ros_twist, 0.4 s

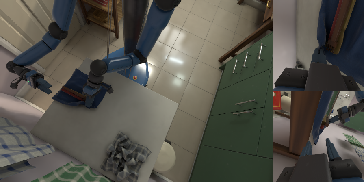R 605 -199 797, 10 99 -13, -48 16 86, 46. L 577 62 829, 71 -1 -71, -71 0 -71, 3. Base. Camera 606 305 1521, -30 -6 -95, -44 89 8

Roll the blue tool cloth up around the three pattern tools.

right_twist: {linear: {x: 0.021, y: 0.010, z: -0.024}, angular: {x: 0.24, y: 0.63, z: -0.09}}
right_gripper: {position: 0.046}
left_twist: {linear: {x: 0.000, y: 0.000, z: 0.000}, angular: {x: 0.00, y: 0.00, z: 0.00}}
left_gripper: {position: 0.000}
cmd_vel: {linear: {x: 0.000, y: 0.000}, angular: {z: 0.000}}
